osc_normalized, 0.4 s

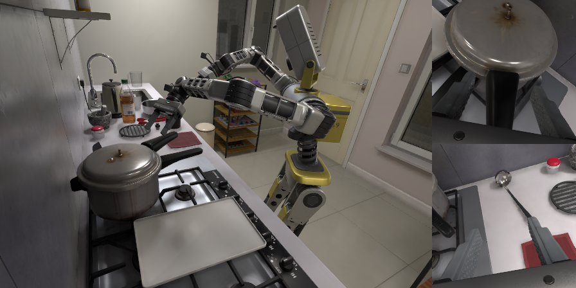R 548 -74 327, 76 32 -57, 41 -91 4, 58. L 619 234 242, 36 69 -62, 89 -46 0, 70. Base. Camera 354 988 582, 5 -89 -45, -99 -8 6

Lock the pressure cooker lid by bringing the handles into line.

[0.117, 0.600, -0.256, -0.087, 0.125, 0.532, -0.06, -0.247, 0.034, -0.017, 0.007, -0.034, -0.705, 0.70, 0.000, 0.000, 0.000]
